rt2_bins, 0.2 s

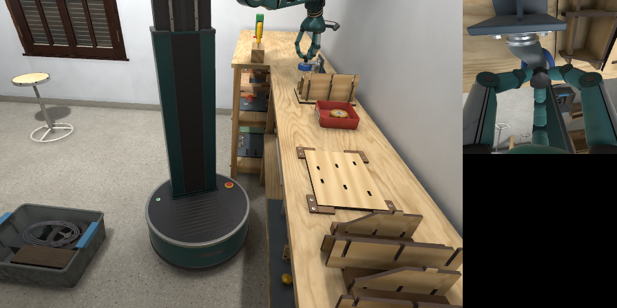R -2 495 951, 8 -11 -99, 56 -82 13, 22, tips 0 -19 151, 18 10 151, -16 9 151. Base. Camera 1006 -196 1244, -78 28 -56, 33 94 3

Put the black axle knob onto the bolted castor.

0 128 129 128 128 129 120 212 128 127 130 130 129 131 126 129 130 128 128 128
